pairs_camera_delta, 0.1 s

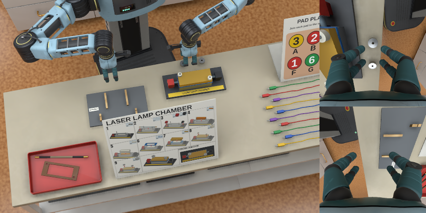R -200 -149 1894, 1 39 92, 16 91 -38, 70, tips 19 -43 131, 19 43 131, -19 43 131, -19 -43 131. L 120 -207 2003, 1 39 92, -17 -91 38, 33, tips 19 25 131, 19 -25 131, -19 -25 131, -19 25 131. Base. Camera 2625, -1 -39 -92

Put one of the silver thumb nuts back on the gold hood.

R: position x=+0 y=+0 z=+0 rotation rx=+0.0 ry=-0.1 rz=+0.0 thumb thumb_x=+0 thumb_y=+0 thumb_z=+0 index index_x=+0 index_y=+0 index_z=+0 middle middle_x=+0 middle_y=+0 middle_z=+0 ring ring_x=+0 ring_y=-1 ring_z=+0 | L: position x=+1 y=+11 z=+26 rotation rx=+0.0 ry=-0.1 rz=+0.0 grip=+2 thumb thumb_x=+0 thumb_y=+1 thumb_z=+0 index index_x=+0 index_y=-1 index_z=+0 middle middle_x=+0 middle_y=-2 middle_z=+0 ring ring_x=+0 ring_y=+2 ring_z=+0 | base forward=+0 left=+0 turn_left=+0.0
